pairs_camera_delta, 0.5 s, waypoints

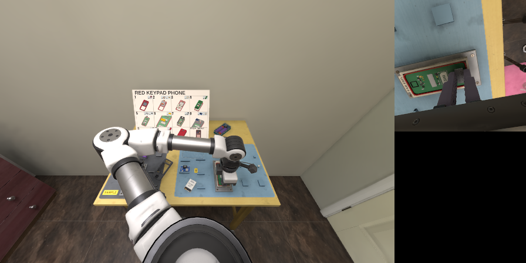R 119 217 578, 0 73 68, 0 68 -73, 14. Base. Head 0 43. Camera 585, 0 -73 -68

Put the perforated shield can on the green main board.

position x=+0 y=+1 z=+1 grip=+5 | base forward=+0 left=+0 turn_left=+0.0
